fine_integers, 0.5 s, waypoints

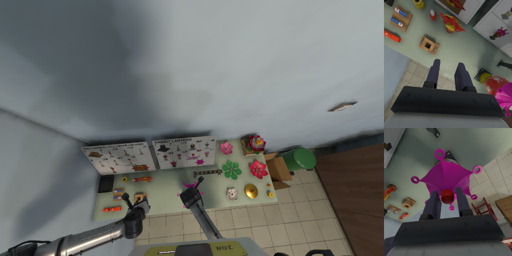R 166 9 218, -1 0 -100, -49 -87 0, 34. L 147 280 240, 38 16 -91, 39 -92 0, 34. Base. Camera 219 -4 1057, 40 -2 -91, -6 -100 0
16637,936,21813,-30360,7999,140,3419,14714,28009,23951,-29347,-5991,-6333,3377,0,0,0

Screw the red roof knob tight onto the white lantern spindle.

16763,870,21863,-30768,-6182,23,3419,14713,27988,23922,-29347,-5992,-6335,3377,1,-7,-1
